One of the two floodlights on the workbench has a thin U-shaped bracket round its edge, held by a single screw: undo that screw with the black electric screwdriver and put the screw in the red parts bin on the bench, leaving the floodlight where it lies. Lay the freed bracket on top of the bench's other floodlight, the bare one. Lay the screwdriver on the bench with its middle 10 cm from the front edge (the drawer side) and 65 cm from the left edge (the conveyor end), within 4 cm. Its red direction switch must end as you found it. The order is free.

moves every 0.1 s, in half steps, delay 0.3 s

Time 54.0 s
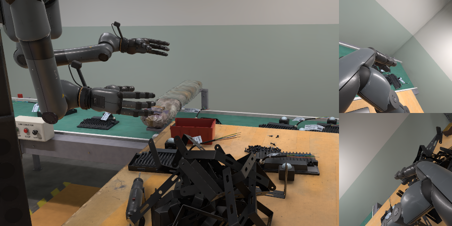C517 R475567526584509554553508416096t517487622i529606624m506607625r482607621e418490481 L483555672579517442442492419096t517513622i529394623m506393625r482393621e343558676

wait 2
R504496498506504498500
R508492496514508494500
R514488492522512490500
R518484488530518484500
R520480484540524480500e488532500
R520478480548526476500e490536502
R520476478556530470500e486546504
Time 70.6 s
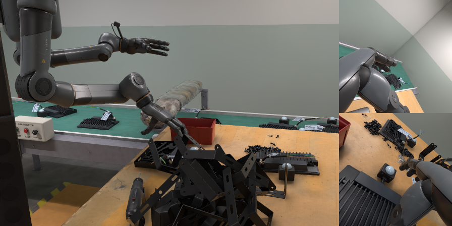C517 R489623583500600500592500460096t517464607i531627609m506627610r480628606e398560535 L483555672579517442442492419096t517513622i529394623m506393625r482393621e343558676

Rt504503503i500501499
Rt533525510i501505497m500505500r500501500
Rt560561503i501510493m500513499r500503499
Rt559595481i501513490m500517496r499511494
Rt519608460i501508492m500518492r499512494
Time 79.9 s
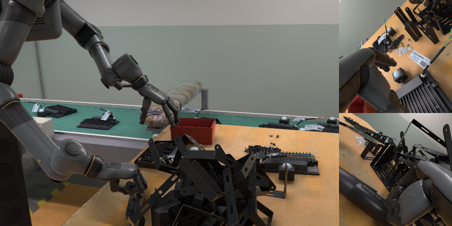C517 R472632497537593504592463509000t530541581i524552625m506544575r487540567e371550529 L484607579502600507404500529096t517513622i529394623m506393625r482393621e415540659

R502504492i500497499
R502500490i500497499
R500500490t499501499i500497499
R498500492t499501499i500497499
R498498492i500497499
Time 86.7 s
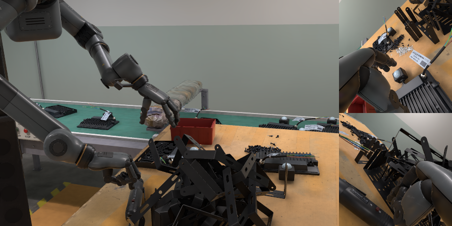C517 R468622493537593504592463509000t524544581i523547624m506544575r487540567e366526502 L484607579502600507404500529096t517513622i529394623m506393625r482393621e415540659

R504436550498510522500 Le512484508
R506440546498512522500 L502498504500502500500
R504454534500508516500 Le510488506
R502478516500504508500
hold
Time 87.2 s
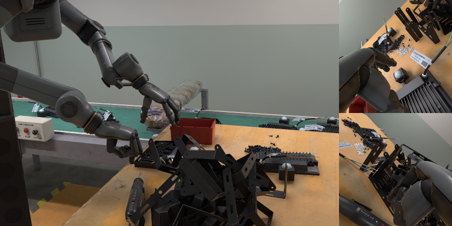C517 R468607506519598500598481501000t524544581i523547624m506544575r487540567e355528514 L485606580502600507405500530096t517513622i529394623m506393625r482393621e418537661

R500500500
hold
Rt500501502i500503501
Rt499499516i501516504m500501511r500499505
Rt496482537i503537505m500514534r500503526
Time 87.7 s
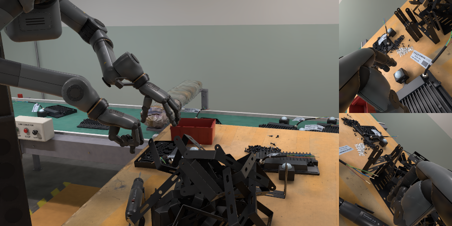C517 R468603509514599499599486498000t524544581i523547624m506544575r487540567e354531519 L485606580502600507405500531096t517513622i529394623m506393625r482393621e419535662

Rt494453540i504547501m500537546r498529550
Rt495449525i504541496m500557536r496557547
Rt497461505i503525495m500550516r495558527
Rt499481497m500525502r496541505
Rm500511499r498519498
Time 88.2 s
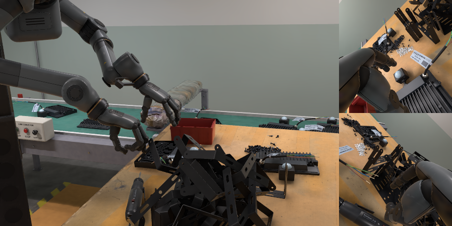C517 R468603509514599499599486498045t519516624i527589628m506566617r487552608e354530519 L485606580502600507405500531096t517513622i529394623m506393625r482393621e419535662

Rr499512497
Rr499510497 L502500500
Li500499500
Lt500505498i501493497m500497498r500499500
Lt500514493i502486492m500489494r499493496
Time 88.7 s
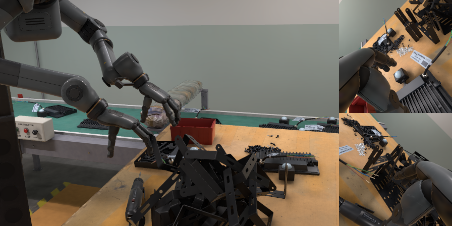C517 R468603509514599499599486498096t517488622i529606624m506606625r482606621e354530519 L485606580502600507405500531096t517513622i529394623m506393625r482393621e419535662

Lt500520488i502480487m500483489r499487492
Rr500501499 Lt500519487i502483488m500483488r498484489
Rr500500499 Lt500512490i501488489r498484488
Li501493493m500491493
Rr500499500 Li500497496r499493494
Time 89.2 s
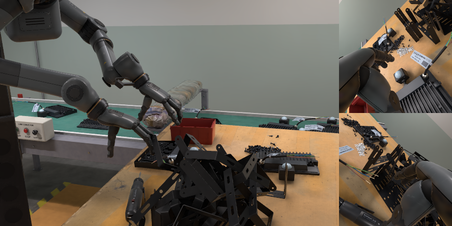C517 R468603509514599499599486498096t517487622i529606624m506607625r482610620e354531519 L485606580502600507405500531096t517526616i531379616m506380617r481384616e419535662

Lm500497497
hold
R500502500 L500502500
R500508500e500508498 L500508500e500510500
R500522500r500500501e500522498 L500522500e500524500
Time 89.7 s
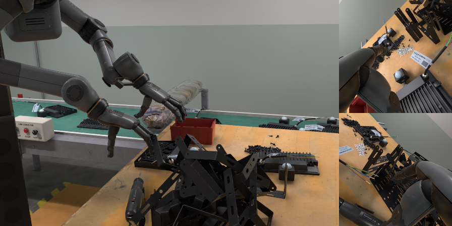C517 R468603509514599499599486498096t517487622i529606624m506607625r482608620e354531519 L485606580502600507405500531096t517537606i532370606m506369608r480369604e419535662

R500538500e500536498 L500538500e500536500
R500550500r500499501e502544500 L500550500e498544498
R500552500e502546502 L500550500e498546498
R500546500r500499500e502544502 L500546500e498544498
R500540500e500542500 L500540502e500542500
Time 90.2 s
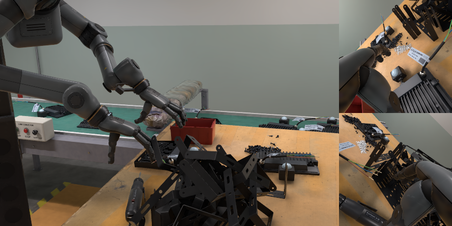C517 R468607509514599499599486498096t517487622i529606624m506607625r482608621e354535519 L485611580502600507405500531096t517537606i532370606m506369607r479369604e419540661

R500538500e500540500 L500538502e500540502
R498542500e500540500 L500540500e500540500
R500542500e500540500 L500540500e500540500
R500536500e498538500 L500536500e502538502
R500522500e496532498 L500524500e504534506
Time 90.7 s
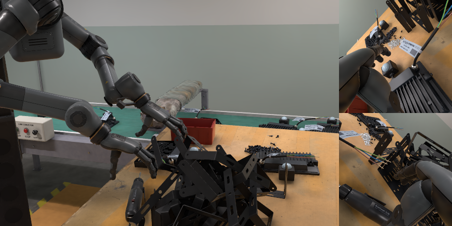C517 R468621509514599499599486498096t517487622i529606624m506607625r482607621e354547519 L485624580502600507405500531096t517537606i532370606m506369607r479369604e418551661

hold
hold
hold
hold
hold
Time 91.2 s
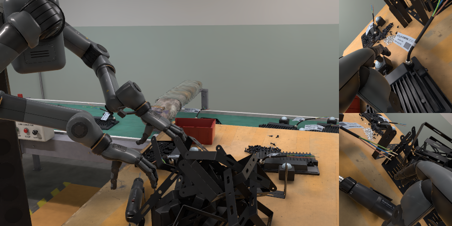C517 R468627509514599499599486498096t517487622i529606624m506607625r482607621e354556519 L485631580503600507405500531096t517537606i532370606m506369607r479369604e419560662

hold
hold
hold
hold
hold
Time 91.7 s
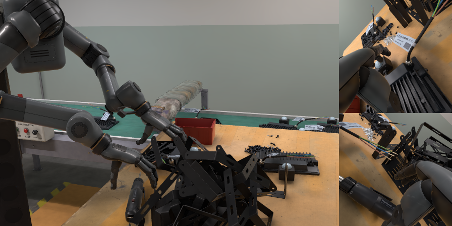C517 R468628509514599499599486498096t517487622i529606624m506607625r482607621e354555519 L485631580502600507405500531096t517537606i532370606m506369607r479369604e419560662

hold
hold
hold
hold
hold
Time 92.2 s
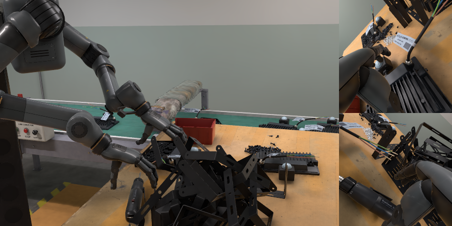C517 R468628509514599499599486498096t517487622i529606624m506607625r482607621e354555519 L485631580502600507405500531096t517537606i532370606m506369607r479369604e419560662

hold
hold
hold
hold
hold
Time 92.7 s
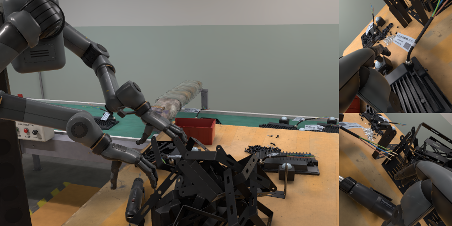C517 R468628509514599499599486498096t517487622i529606624m506607625r482607621e354555519 L485631580502600507405500531096t517537606i532370606m506369607r479369604e419560662

hold
hold
hold
hold
hold
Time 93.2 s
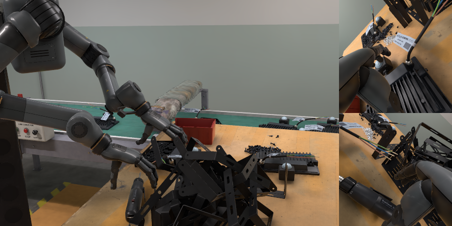C517 R468628509514599499599486498096t517487622i529606624m506607625r482607621e354555519 L485631580502600507405500531096t517537606i532370606m506369607r479369604e419560662

hold
hold
hold
hold
hold
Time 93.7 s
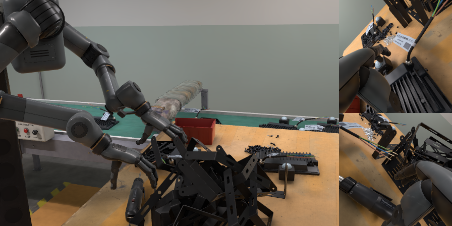C517 R468628509514599499599486498096t517487622i529606624m506607625r482607621e354555519 L485631580502600507405500531096t517537606i532370606m506369607r479369604e419560662

hold
hold
hold
hold
hold
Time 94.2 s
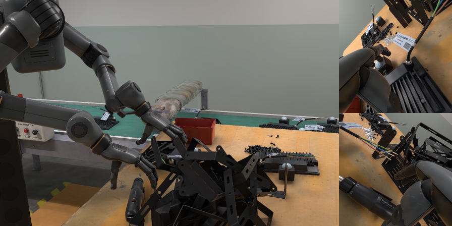C517 R468628509514599499599486498096t517487622i529606624m506607625r482607621e354555519 L485631580502600507405500531096t517537606i532370606m506369607r479369604e419560662

hold
hold
hold
hold
hold
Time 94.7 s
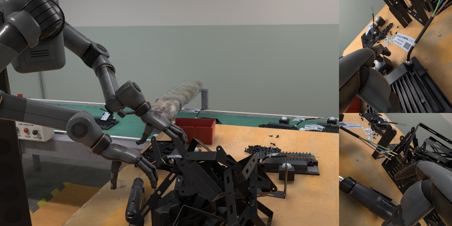C517 R468628509514599499599486498096t517487622i529606624m506607625r482607621e354555519 L485631580502600507405500531096t517537606i532370606m506369607r479369604e419560662

hold
hold
hold
hold
hold
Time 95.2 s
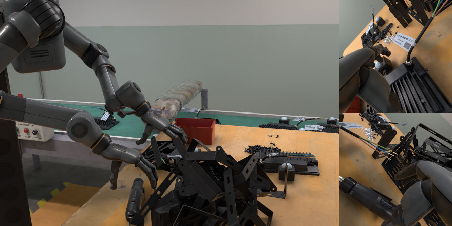C517 R468628509514599499599486498096t517487622i529606624m506607625r482607621e354555519 L485631580502600507405500531096t517537606i532370606m506369607r479369604e419560662

hold
hold
hold
hold
hold
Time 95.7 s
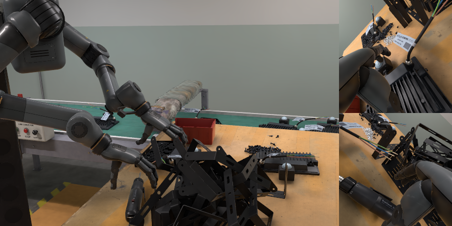C517 R468628509514599499599486498096t517487622i529606624m506607625r482607621e354555519 L485631580502600507405500531096t517537606i532370606m506369607r479369604e419560662

R500502502t500503501i500499500 Li500501501m500500501r500502501
R504510502t500512502i499494501m500494500r501494500 L500502500t500499501r500503502
R508516502i499489501m500489500r501488500 L500504502t500495503i500503502m500502501r500504504e508490500
R508514502t500509501i499487501m500488500r501489500 L500506502t500496503i500504504m500505504
R504510500t500506500i500495500m500489500r501490500 Lt500496503i500504502m500503501r500504504
R500508500t500505500i500496500m500495500r500496500 L500504500t500498501i500501501m500501501r500503502
R498508500t500501500i500501500m500501500r500496500 L500506500t500498501i500501501m500501500
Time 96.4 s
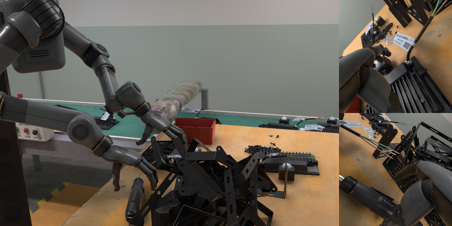C517 R469629509514599499599486498092t517494623i529601624m506604625r482603621e355557519 L485631580502600507405500531096t517536607i532371607m506369608r480371605e419559662

R498514500t500506500i500496500m500499500 L500518500t500492505i500505503m500503502
R500522500t500501500i500498500m500498500 L500528500t500499501i500501501m500501501
R500526502t500504500i500499500m500499500 L500532500498500502500t500498501i500501501
R500526502t500499500i500500499m500498500 L500532500t500495503i500503502m500501501r500504503
R500524500i500499500m500499500 L500520500t500500502i500503503m500504504r501505504
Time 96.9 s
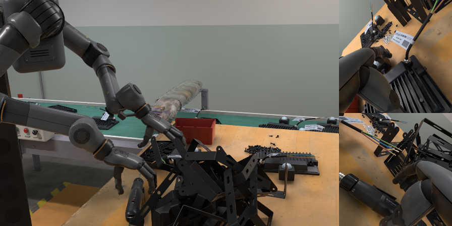C517 R469632509514599499599486498073t517503624i528592625m506593625r483591621e356558520 L485634581502600507405500531096t517530611i531376611m506373611r480376610e419560661

R500522500i500499500 Lt500493505i499508506m500509508r501510507
R500514500 Lt500493504i499510507m500511508r501510507
Lt500492504i499506504m500511507r501505503
Rt500505500i500495500m500495500r500496500 Li500498498m500506503r500499499
Rt500505500 Lt500501501i500504502m500501500r500503501
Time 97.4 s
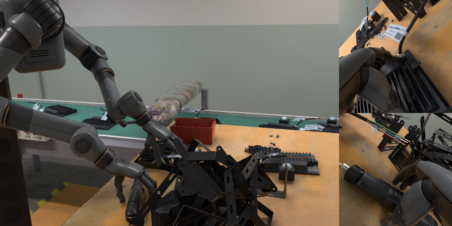C517 R469639509514599500599486498069t517504624i527589625m506590625r484590621e358561521 L485640580501600506405499531096t517526615i531380615m506378615r481381614e418562658

Rt500505500i500495500m500495500r500496500 Lt499495502i499511505m500504500
Rt500506500i500495500m500495500r500496500 Lt499484506i499517507m500508501r500505502
Ri500495500m500495500r500495500 Lt499487504i499513505m500507501r500505502
Rt500506500i500495500m500495500r500495500 Lt501490504i499514506m500512505
Rt500506500i500495500m500495500r500495500 Lt502487503i499512506m500509505r500502501
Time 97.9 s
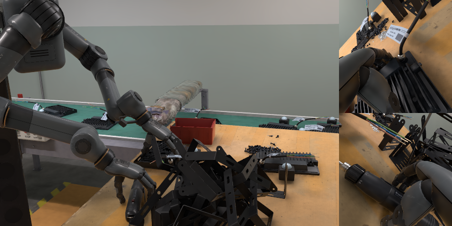C517 R469639509513599500599487498063t517505623i527585625m506586625r484587621e358561521 L485639580502600506405500531096t517520619i530384618m506385620r481384616e418562658

Rt500506500i500495500m500495500r500495500 Lt502485504
Rt500506500i500495500m500500499r500495500 Lt502479505i499515506m500509503r500502501
Rt500506500i500495500m500501500r500495500 Lt502485504i499512505m500507502
Rt500506500i500499500r500495500 Lt502490503i499510504m500506501r500501501
Rt500506500r500494500 L498510502502500502500t502493502i499509504m500505501
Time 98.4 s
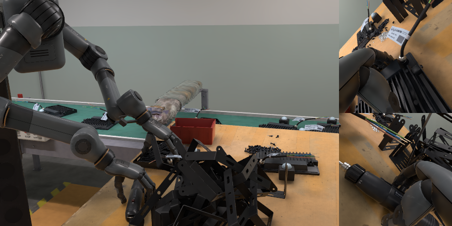C517 R469639509513599500599487498053t517509623i526577625m506579625r485579621e358561521 L486639580502600506405500531096t516520618i530386620m506388623r481387617e418562659

Rt500505500i500501500r501494500 Lt502495501i500508503m500504500r499502501
Rt500505501r501494500 Lt502496501r499502501
Rt500505500r501494500 Lt501497501i500507503
Rt500505500r501494500 Lt501498501m500504501
Rt501511498i500494499m500496499r500504499
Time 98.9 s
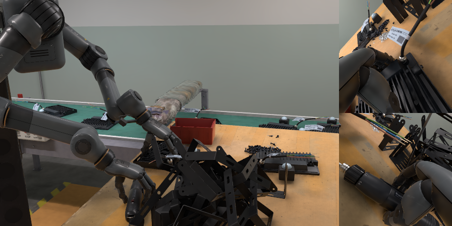C517 R469640509514599499599486498047t516515623i526576625m506580625r485571621e358561521 L486639580503600506405501531096t517520618i530386620m506388623r481387618e418562659

Rt502522496i499487498m500493499 Lt500499500
Rt503531492i499483496m500491498
Rt503527493r500497499
Rt503528492i499481495m500492498r501492498
Lt501497501
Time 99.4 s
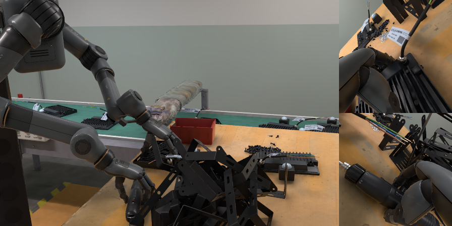C517 R469640509513599499599487498040t517519623i526574625m506577624r485571621e358561521 L486639580503600506405501531096t517521617i530386620m506389623r481388618e418562659

Lt501496502
hold
Lt501496502r499502501
Lr499502501
Lt501497501r499502501
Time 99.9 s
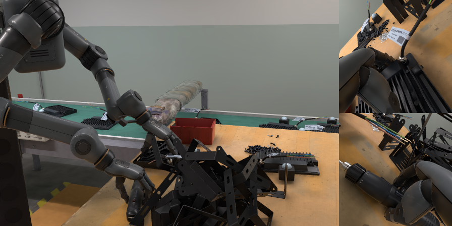C517 R469640509514599500599486498036t516521623i526573624m506574624r485571621e358561521 L486639580503600506405501531096t517521617i530386620m506389623r482388618e418562659

L496510504t500498501
Lt500498500
Lt500499500
hold
hold
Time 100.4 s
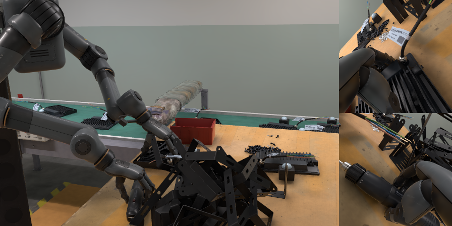C517 R469640509514599500599486498036t516521623i526573624m506574624r485571621e358561521 L486639580503600506405501531096t517521617i530386620m506389623r482388619e418562659

Lt501497502
Lt501496502
Lt501495502r499502501
Re502490480 Lt501493502i500507503r499502501
Re506476458 Lt501495502i500507503r499502501
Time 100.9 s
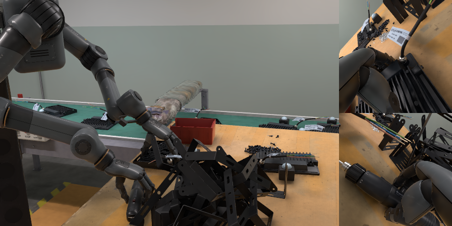C517 R469640509513599500599487498036t516521623i526573624m506574624r485571621e358561521 L486639580503600506405501531096t517522617i530386620m506389623r482388619e418562659

Re508470452 Lt500497501i500507503r499503501
Re510472456 Lt500498501r499503501
Re512474460 Lr500503501
Re514476464 Lt500499500r500502501
Re514478468
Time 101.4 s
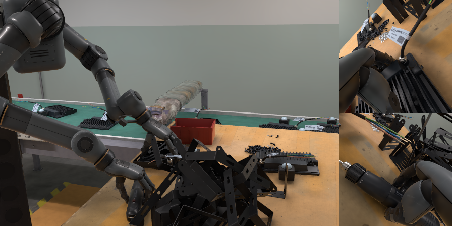C517 R469640509514599500599486498036t517521623i526573624m506574624r485571620e359557514 L486639580503600506405501531096t517521618i530386620m506389623r482388619e418562659

Re514480472
R500498500 Lr500503501
R500496502 Lt501494502r500503501
R500494512500510500500 Lt501493503i500507503r500503501
R498494526500520500500 Li500507503r500502501
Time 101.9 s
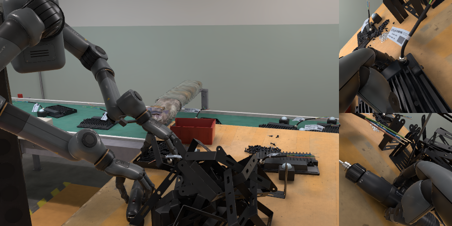C517 R469640509514599499599486498036t517521623i526573624m506574624r485571620e363550504 L486639580503600506405501531096t517522617i530387620m506389623r482389619e418562659

R498496536500526498500 Lt501495502i500507503r499502501
R500498538500530498500 Lt501496502i500506503r499503501
R500498538500530500500e484538568 Lt500497501r499503501
R498498534500526500500t502529491i499483496r501495500e492526548 Lt500498501r500503501
R500500522500516500500e498514522 Lt500498500r500503501
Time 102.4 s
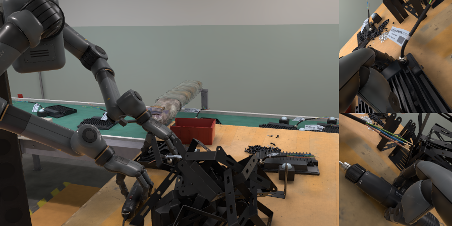C517 R469640515514599498598486483036t517520623i526572624m506574624r485570620e359555512 L486639580503600506405501531096t517521618i530387620m506389623r482389620e418562659

R500504510e504504502 Lr500503501
R500504504r501493499e504500494 Lt500499500r500503501
Re502500496 Lt500498501r500503501
Lt500495502i500507503r500503501
Li500507503r500503501
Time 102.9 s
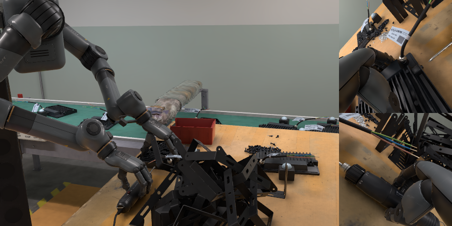C517 R469640521513599496594486468036t515521623i526572624m506574624r485571621e357562523 L486639580503600506405501531096t517521617i530387620m506389623r482389619e418562659

Lr500503501
Lt501496501i500507503r500503501
Lt501497501i500507503r499503501
Lr499503501
Li500507503r499503501
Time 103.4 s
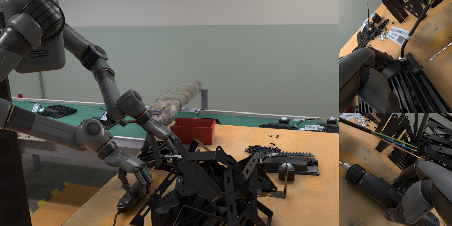C517 R469640521513599496594486468036t515521623i526572625m506574624r485571622e357562522 L486639580503600506405501531096t517521617i530386620m506389623r482388619e418562659

Lt500496502i500507503r499503501
Li500507503r499503501
Li500507503r499503501
Lt500497501r499503501
Lt500498501r499503501
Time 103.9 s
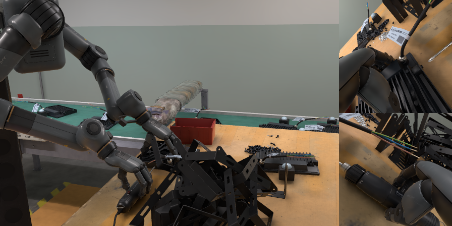C517 R469640521513599496594486468036t515521623i526572625m506574624r485571622e357561522 L486639580503600506405501531096t517521617i530386620m506389623r482388619e418562659

Rt504528492r501492498 Lt500498500i500506503
Lt500499500
hold
hold
Lt500497502
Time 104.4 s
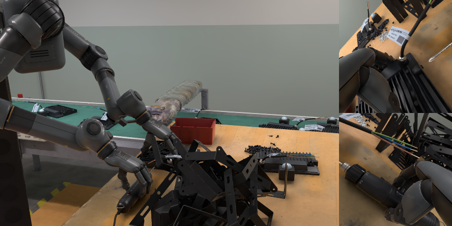C517 R469640521513599496594486468036t515521623i526572625m506574624r485571622e357561522 L486639580502600506405500531096t517521617i530386620m506389623r482388619e418562659

Lt501494503i500507503r500502501
Lt501492503r499502501
Lt501491503i500508503r499502501
Li500508503r499503501
Lt501494502i500507503r499503501
